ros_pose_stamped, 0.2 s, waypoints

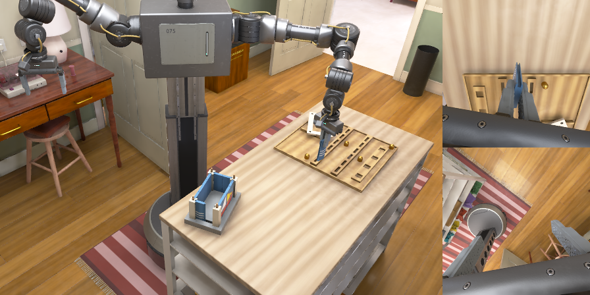R 344 -506 446, 0 0 -100, 0 -100 0, 110. L 405 529 194, 0 1 -100, -88 -48 -1, 8. Base. Camera 1622 -82 1141, -79 12 -61, 13 99 3
right_pose: {position: {x: 0.3437, y: -0.5056, z: 0.4458}, orientation: {x: 1.000, y: 0.000, z: 0.000, w: 0.000}}
right_gripper: {position: 0.1100}
left_pose: {position: {x: 0.4053, y: 0.5295, z: 0.1944}, orientation: {x: -0.860, y: 0.511, z: 0.001, w: 0.005}}
left_gripper: {position: 0.0083}
base: {forward: 0.0000, left: 0.0000, turn_left: 0.000}

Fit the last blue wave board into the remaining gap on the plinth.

right_pose: {position: {x: 0.3438, y: -0.5060, z: 0.4451}, orientation: {x: 1.000, y: 0.000, z: 0.000, w: 0.000}}
left_pose: {position: {x: 0.4293, y: 0.4764, z: 0.2018}, orientation: {x: -0.827, y: 0.563, z: 0.000, w: -0.001}}
left_gripper: {position: 0.0003}
base: {forward: 0.0001, left: 0.0000, turn_left: 0.000}
